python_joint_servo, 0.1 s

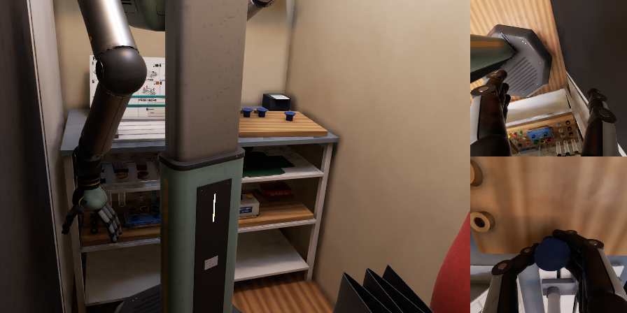R joints 77 60 -119 86 -50 -5 -44, 458 -445 873, 0 -1 -100, -94 34 -1, 26, tips 0 -20 144, 23 15 145, 0 24 147, -23 15 145. L joints -48 1 0 95 0 -47 -131, 75 251 670, 0 2 -100, 66 75 2, 126, tips 0 76 145, 23 -74 147, 0 -74 147, -23 -74 147. Torso joints 910. Base. Camera -929 575 1301, 71 -61 -35, -63 -78 6
right.servo_j([1.349, 1.050, -2.074, 1.505, -0.871, -0.079, -0.766])
right.gripper.move(0.026)
right.move_thumb(0.000, -0.020, 0.144)
right.move_index(0.023, 0.015, 0.145)
right.move_middle(0.000, 0.024, 0.147)
right.move_ring(-0.023, 0.015, 0.145)
left.servo_j([-0.837, 0.026, 0.004, 1.660, 0.004, -0.826, -2.283])
left.gripper.move(0.126)
left.move_thumb(0.000, 0.076, 0.145)
left.move_index(0.023, -0.074, 0.147)
left.move_middle(0.000, -0.074, 0.147)
left.move_ring(-0.023, -0.074, 0.147)
torso.move(0.910)
base.move(0.000, 0.000, 0.000)

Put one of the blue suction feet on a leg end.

right.servo_j([1.352, 1.054, -2.073, 1.512, -0.876, -0.081, -0.763])
right.gripper.move(0.011)
right.move_thumb(0.000, -0.011, 0.142)
right.move_index(0.023, 0.013, 0.145)
right.move_middle(0.000, 0.011, 0.144)
right.move_ring(-0.023, 0.014, 0.145)
left.servo_j([-0.837, 0.026, 0.004, 1.659, 0.003, -0.824, -2.283])
